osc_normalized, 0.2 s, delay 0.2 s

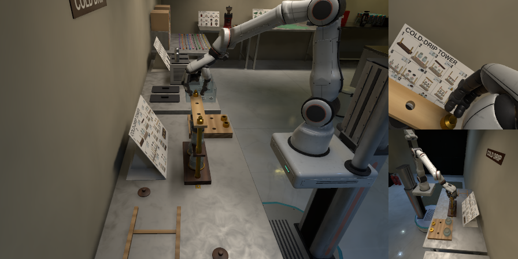R 528 -316 354, -1 -2 -100, 100 -8 0, 37, tips 21 38 177, 33 96 179, 9 96 178, -14 58 94, -30 56 84. Base. Camera 622 829 840, -7 -85 -53, -100 6 3

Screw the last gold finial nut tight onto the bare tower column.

[0.001, -0.008, 0.000, -0.001, 0.002, 0.498, 0.46, 0.000, 0.000, 0.000, 0.000, -0.006, 0.000, 0.000, -0.006, 0.000, 0.000, 0.000, 0.000, 0.000, 0.000, 0.000, 0.000, 0.000, 0.000]
